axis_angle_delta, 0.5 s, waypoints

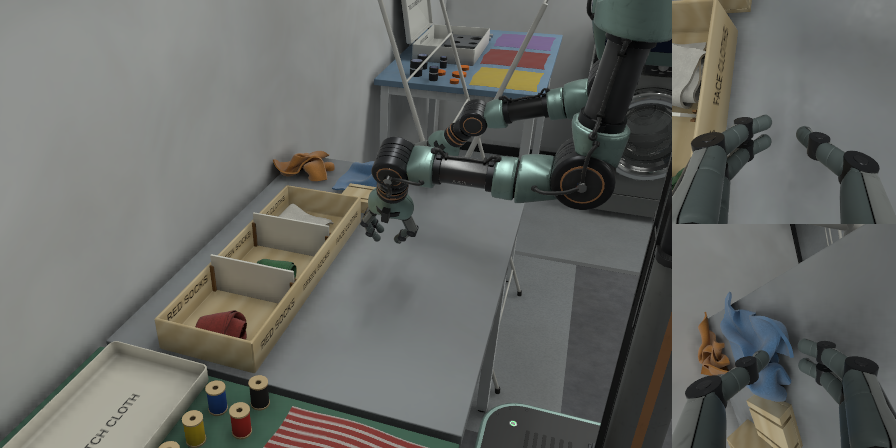R 502 -331 46, 61 -16 -77, -75 20 -63, 30, tips 0 -24 146, 12 23 147, -12 23 147. L 450 120 107, 15 -41 -90, -99 -3 -15, 25, tips 0 22 146, 12 -21 147, -12 -21 147. Base. Camera 126 1246 800, 32 -81 -50, -93 -36 -1

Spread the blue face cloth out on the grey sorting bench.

right position: 0.9 -0.1 -1.6; gripper: 3.0; thumb: 0.0 0.1 0.0; index: 0.0 0.0 0.0; middle: 0.0 0.0 0.0
left position: 0.0 0.0 0.0; rotation: -0.75 0.66 0.01 0.8; gripper: 2.5; thumb: 0.0 -0.1 0.0; index: 0.0 0.0 0.0; middle: 0.0 0.0 0.0
base: 0.0 0.0 0.0
